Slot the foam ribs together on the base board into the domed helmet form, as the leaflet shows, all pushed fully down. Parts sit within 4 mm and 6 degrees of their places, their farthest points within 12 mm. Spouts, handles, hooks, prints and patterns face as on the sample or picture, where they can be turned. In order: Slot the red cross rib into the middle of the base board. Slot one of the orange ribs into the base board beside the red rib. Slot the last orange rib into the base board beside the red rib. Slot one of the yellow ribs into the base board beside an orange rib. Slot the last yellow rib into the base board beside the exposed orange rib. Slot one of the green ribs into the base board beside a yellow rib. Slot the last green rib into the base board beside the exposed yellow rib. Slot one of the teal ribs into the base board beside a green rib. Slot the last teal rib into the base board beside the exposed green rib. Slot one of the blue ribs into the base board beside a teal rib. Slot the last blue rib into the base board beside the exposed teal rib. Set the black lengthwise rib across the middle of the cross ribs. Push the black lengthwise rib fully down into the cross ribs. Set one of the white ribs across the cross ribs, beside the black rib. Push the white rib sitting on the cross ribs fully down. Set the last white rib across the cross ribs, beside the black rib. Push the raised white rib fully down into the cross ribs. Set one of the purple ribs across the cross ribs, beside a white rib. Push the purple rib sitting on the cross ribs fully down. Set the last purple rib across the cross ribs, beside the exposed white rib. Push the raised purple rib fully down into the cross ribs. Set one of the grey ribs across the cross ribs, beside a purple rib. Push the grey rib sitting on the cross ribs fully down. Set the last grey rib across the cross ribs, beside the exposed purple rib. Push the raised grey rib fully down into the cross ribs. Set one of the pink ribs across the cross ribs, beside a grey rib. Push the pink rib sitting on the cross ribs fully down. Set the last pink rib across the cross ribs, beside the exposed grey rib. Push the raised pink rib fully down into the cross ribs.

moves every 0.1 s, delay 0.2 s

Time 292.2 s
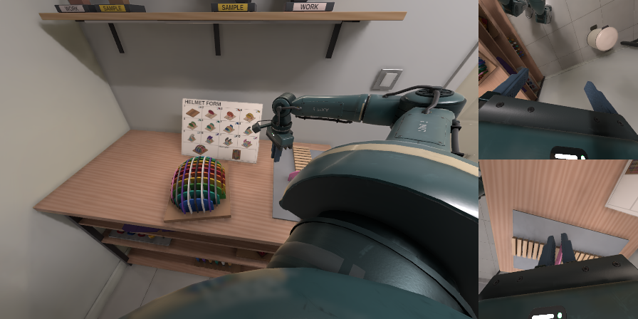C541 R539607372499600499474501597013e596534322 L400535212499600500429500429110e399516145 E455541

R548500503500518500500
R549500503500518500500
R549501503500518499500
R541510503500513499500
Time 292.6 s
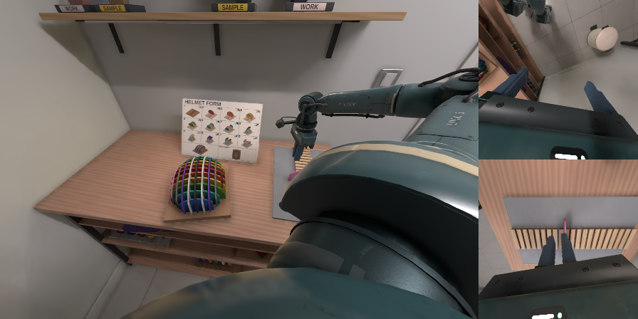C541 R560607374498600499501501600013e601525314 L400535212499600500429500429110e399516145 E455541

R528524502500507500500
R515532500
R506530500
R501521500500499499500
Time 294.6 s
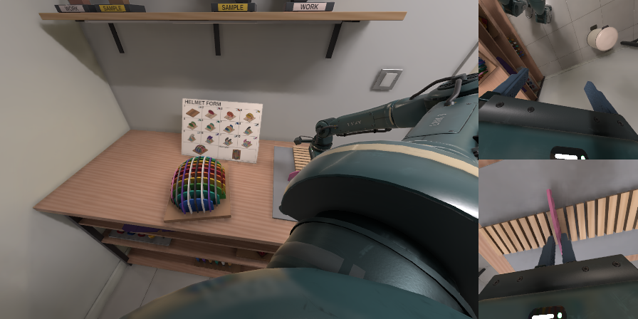C541 R575629375499600499516502599013e598530318 L400535212499600500429499429110e399516145 E455541

hold
R500500500500500500487
hold
hold
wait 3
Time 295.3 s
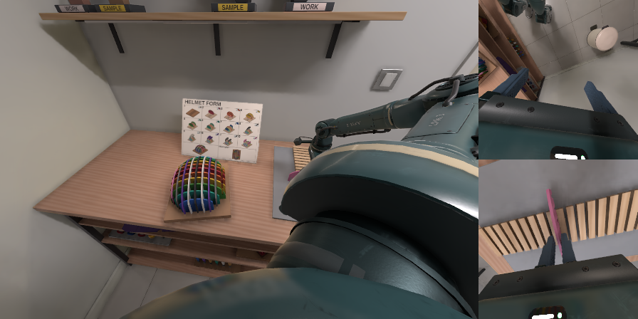C541 R575630375499600499517502599008e598530319 L400535212499600500429499429110e399516145 E455541

hold
hold
R500492500
R499484500
R494474501e506494490
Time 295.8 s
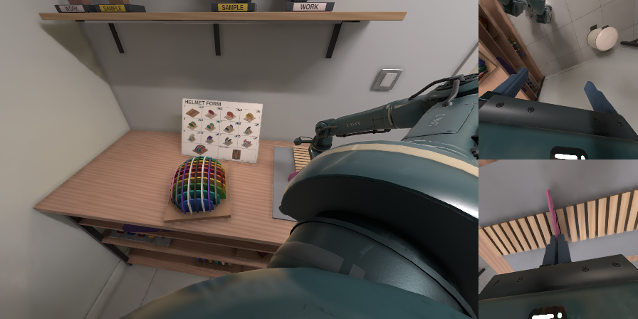C541 R575629375499600499516502599003e598530318 L400535212499600500429499429110e399516145 E455541

R487468503
R477462504
R468459506
R463458506500500501500
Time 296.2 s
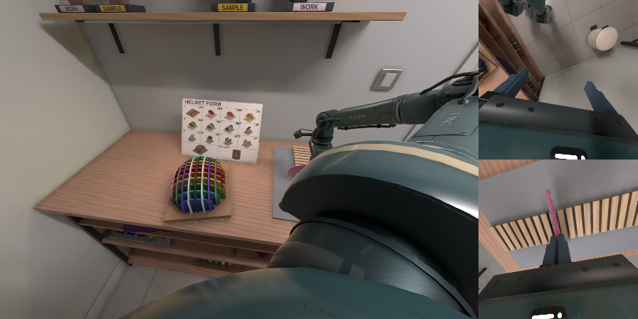C541 R572618376499600499516501599003e600527315 L400535212499600500429499429110e399516145 E455541

R462459506
R463465505
R464473503
R468482501500494500500
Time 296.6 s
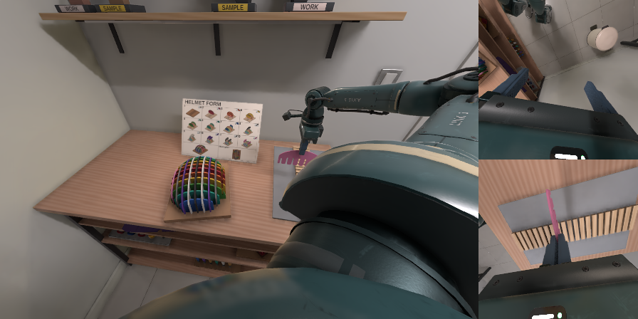C541 R556600378498600499516501599003e599529318 L400535212499600500429499429110e399516145 E455541

R474491499500487500500
R476496498500482500500
R476498498500481500500
R476499498500481500500
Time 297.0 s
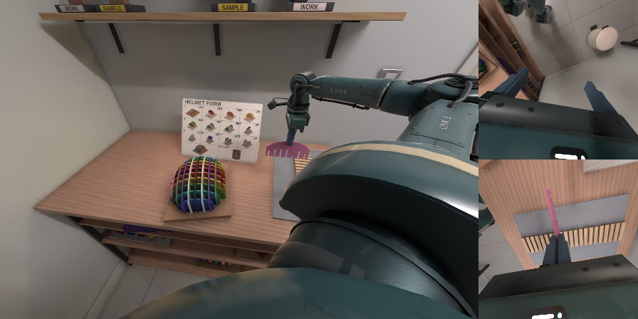C541 R544593378499600499504501600003e595534323 L400535212499600500429499429110e399516145 E455541

R477501497500481500500
R477501497500481501500
R477501497499481500500
R477500497500481500500
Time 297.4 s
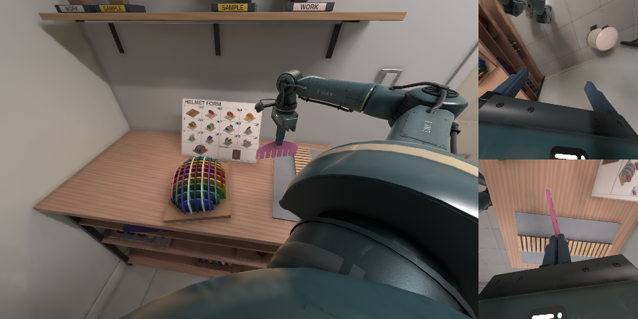C541 R534592377499600499475501597003e591539328 L400535212499600500429499429110e399516145 E455541

R477500497500482500500
R477500496500481500500
R476500496500481500500
R477501497500481500500e486509510
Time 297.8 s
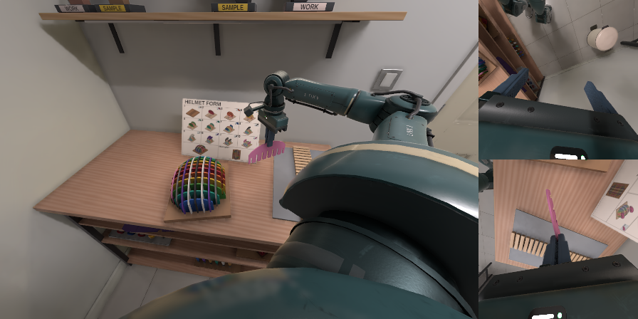C541 R524592375499600499449500586003e585545333 L400535212499600500429499429110e399516145 E455541

R477501497500482500500
R477500497500481501500
R477501496500481500500
R477500497500481500500
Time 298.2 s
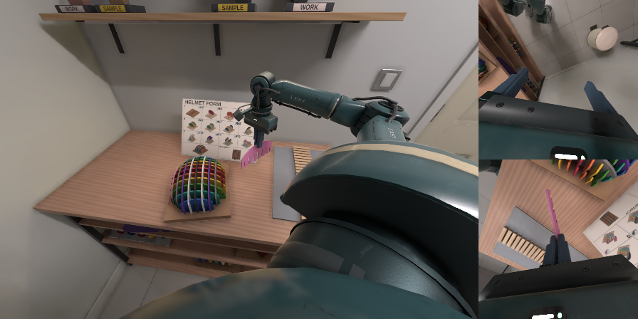C541 R514592374499600499427500569003e579549337 L400535212499600500429499429110e399516145 E455541

R476500497500481500500
R477500497500481500500
R477501496500481500500
R477500497500482500500
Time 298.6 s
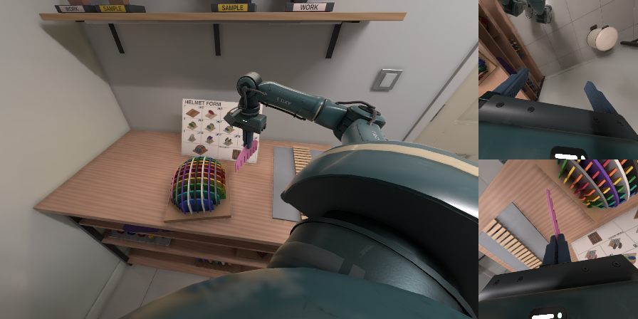C541 R503592372499600499409500542003e571553341 L400535212499600500429499429110e399516145 E455541

R477500497500482500500
R476500497500481500500
R476501497500481501500
R476501497500481501500
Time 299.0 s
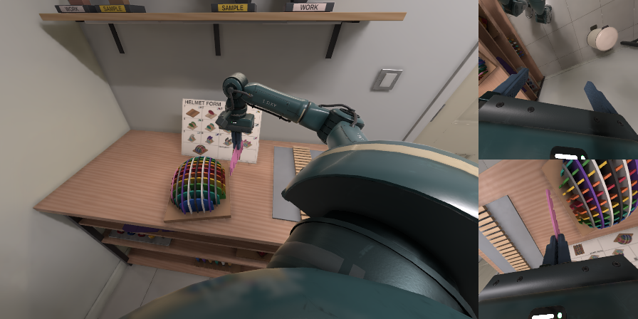C541 R495592371500600499402500519003e562556344 L400535212499600500429499429110e399516145 E455541

R477502497500482500500
R479510497501487500500
R482519497501494500500
R490521498500498500500
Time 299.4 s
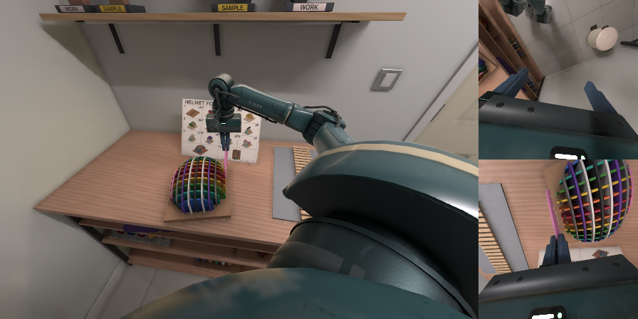C541 R485593370499600499400499492003e553558346 L400535212499600500429499429110e399516145 E455541

R497518499
R500512500
R501505500
R500502500
